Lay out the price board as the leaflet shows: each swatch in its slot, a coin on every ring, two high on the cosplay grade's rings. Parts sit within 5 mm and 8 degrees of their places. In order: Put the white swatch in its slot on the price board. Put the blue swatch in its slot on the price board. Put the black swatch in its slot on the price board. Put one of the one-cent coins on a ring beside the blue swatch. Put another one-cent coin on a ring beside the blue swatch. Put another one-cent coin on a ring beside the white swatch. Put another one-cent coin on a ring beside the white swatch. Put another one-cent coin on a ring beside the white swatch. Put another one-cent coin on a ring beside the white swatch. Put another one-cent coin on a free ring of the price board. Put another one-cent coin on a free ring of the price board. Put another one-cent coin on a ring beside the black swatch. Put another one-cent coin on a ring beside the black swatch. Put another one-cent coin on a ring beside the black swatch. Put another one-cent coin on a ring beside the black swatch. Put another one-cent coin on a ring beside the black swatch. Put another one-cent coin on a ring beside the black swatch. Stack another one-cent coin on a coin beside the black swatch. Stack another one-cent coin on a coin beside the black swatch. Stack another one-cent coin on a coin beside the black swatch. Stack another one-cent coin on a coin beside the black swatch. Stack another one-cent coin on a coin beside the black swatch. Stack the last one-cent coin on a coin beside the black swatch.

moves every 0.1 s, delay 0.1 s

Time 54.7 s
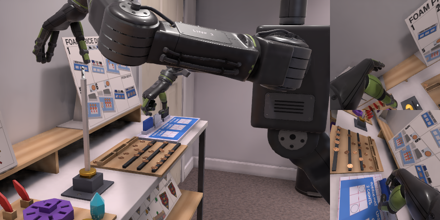C513 R489579572502600500415502447013t517526605i518566606m506543574r490540565l478539559e581536607 L437517474501600500595499469096t515512623i521394624m504394625r487393622l472396602e485501401

R489506473500481500500m500500501r500500501l500500501
R490506472500481500500i500502501
R490505472499481501500
R489505473499481501500t500500499
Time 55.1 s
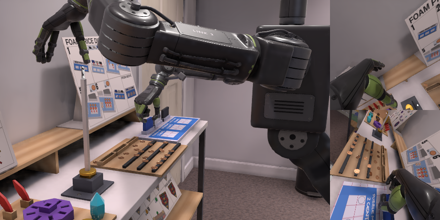C513 R484582560501600501434501425017t517525607i517570608m506543575r490540566l478539560e570541603 L437517474501600500595499469096t515512623i521394624m504394625r487393622l472396602e485501401

R490508474500481500500
R491511475500481500500
R492514480500484500500e478506486
R495516487500489500500e485504490
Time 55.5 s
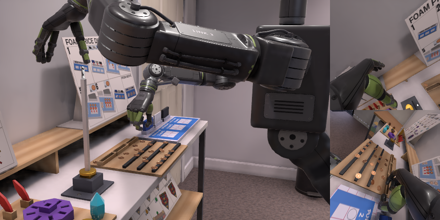C513 R480587549501600500458501409016t517525606i517569608m506543575r490540566l478539560e558545597 L437517474501600500595499469096t515512623i521394624m504394625r487393622l472396602e485501401

R498515494500494500500
R500511497500497501500
R501506499
hold
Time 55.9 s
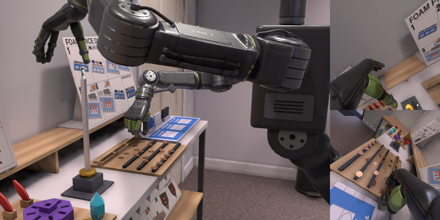C513 R478593546501600500466501406016t517525606i517569608m506543575r490540566l478539560e554547593 L437518474501600500595499469096t515512623i521394624m504394625r487393622l472396602e485501401

R501500500
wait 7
R501499500
hold
hold
R500505499
